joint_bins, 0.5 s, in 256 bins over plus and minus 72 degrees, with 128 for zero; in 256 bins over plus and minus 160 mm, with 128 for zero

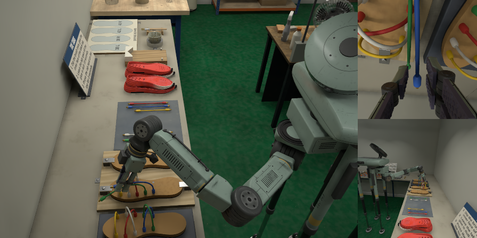R joints -50 97 69 92 -76 -98 -52, 839 70 138, 41 14 -90, -23 97 5, 25. Torso joints 604. Base. Camera 736 752 1027, -9 -74 -66, -99 10 3

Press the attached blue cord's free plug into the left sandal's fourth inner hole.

128 128 128 128 128 128 128 0 128 128 128 128
